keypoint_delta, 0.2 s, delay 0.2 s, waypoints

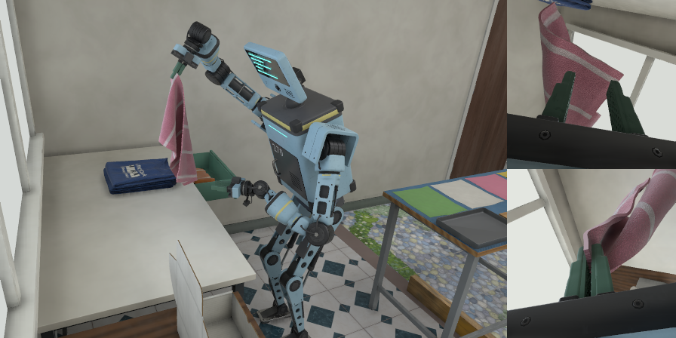R -307 351 1689, -48 84 -28, 77 55 33, 3. L -120 802 1613, -96 8 27, -27 0 -96, 38. Base. Camera 1769, 2 40 91, 100 -6 0

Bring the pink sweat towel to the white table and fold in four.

R499499500505504501499499499 L500500500 B500500500
